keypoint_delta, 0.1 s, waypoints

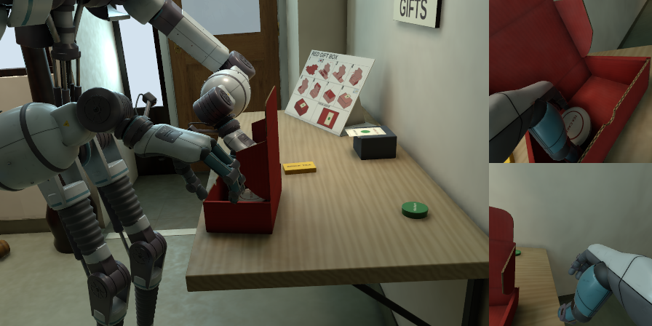R -75 344 755, 40 91 13, 79 -27 -56, 70, tips 21 12 153, 30 103 154, 5 103 154. L -14 495 1051, 0 100 0, -84 0 54, 65, tips 22 -1 153, 22 -116 155, 9 -56 79. Base. Camera 517, -2 36 93, 100 7 0

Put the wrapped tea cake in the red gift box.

R500500500503499498496502503t500499500i500500500m500500500 L500502500496500503504501498t500501500i500499500m500501501 B500500500
